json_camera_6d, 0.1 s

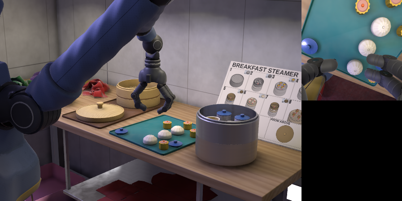R 7 40 1704, 0 96 27, 93 10 -35, 51, tips 0 -37 160, 15 36 162, -15 36 162. Base. Camera 1455, 0 -96 -28
{"arm": {"position": [0.007, 0.040, 1.704], "rotation": [0.360, -0.249, 0.899, 0.933, 0.096, -0.347], "gripper": 0.051, "thumb": [0.000, -0.037, 0.160], "index": [0.015, 0.036, 0.162], "middle": [-0.015, 0.036, 0.162]}, "base": [0.000, 0.000, 0.000]}

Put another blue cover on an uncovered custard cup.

{"arm": {"position": [-0.036, 0.055, 1.727], "rotation": [0.211, -0.262, 0.942, 0.978, 0.063, -0.201], "gripper": 0.051, "thumb": [0.000, -0.037, 0.160], "index": [0.015, 0.036, 0.162], "middle": [-0.015, 0.035, 0.162]}, "base": [0.000, 0.000, 0.000]}
